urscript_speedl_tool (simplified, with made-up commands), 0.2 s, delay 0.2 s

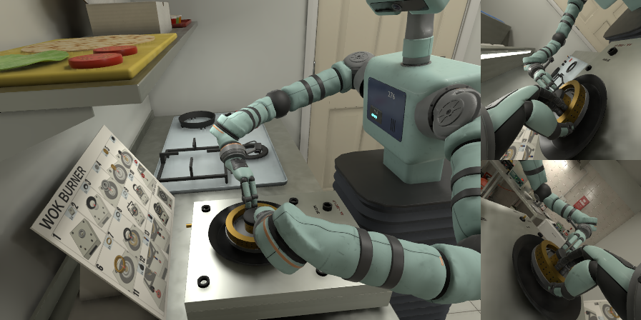R 1 416 560, 7 93 -37, 22 -38 -90, 21, tips 12 23 104, 20 56 105, 5 57 105. L 31 414 445, -8 95 30, 22 31 -93, 21, tips 13 -23 104, 20 -57 105, 5 -57 105. Base. Camera 537, -2 47 88, 100 4 0

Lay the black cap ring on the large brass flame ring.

right: speedl(in_tool([-0.001, -0.007, -0.009, 0.00, 0.00, 0.00]), a=5)
right: rq_move(182)
right: set_thumb([0.000, 0.000, 0.000])
right: set_index([0.000, 0.000, 0.000])
right: set_middle([0.000, 0.000, 0.000])
left: speedl(in_tool([0.000, 0.001, -0.006, 0.00, 0.00, 0.00]), a=5)
left: rq_move(183)
left: set_thumb([-0.001, 0.007, 0.000])
left: set_index([0.000, 0.000, 0.000])
left: set_middle([0.000, 0.000, 0.000])
set_base([0.000, 0.000, 0.00])
